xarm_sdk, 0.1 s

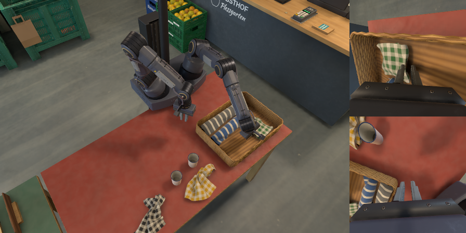R 374 -167 172, 0 -1 -100, -87 -49 0, 16. L 634 149 41, 0 50 -87, 0 -87 -50, 16. Base. Camera 952 -656 1216, -48 35 -80, 60 80 -1
right.set_servo_cartesian([374.0, -166.8, 172.3, 179.7, -0.2, -60.7])
right.set_gripper_position(123)
left.set_servo_cartesian([633.7, 148.6, 41.2, -150.0, -0.1, 0.0])
left.set_gripper_position(125)
base.move(0.0, 0.0, 0.0)

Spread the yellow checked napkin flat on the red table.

right.set_servo_cartesian([374.1, -166.6, 172.3, 179.7, -0.3, -60.7])
left.set_servo_cartesian([633.5, 136.4, 53.6, -151.5, 0.0, 0.0])
base.move(-0.1, -0.1, 0.0)
